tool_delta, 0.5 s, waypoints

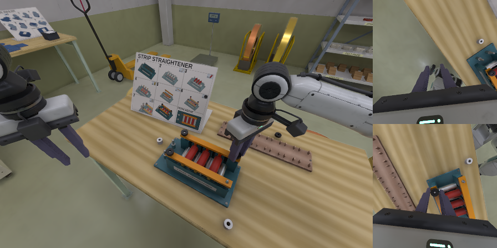R 165 401 254, 0 100 0, -85 0 -52, 30. L -302 339 210, 0 100 0, 85 0 53, 35. Base. Camera 516, 0 72 70, 100 0 0

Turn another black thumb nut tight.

R500500500500500500491 L500500500501501500500 B500500500
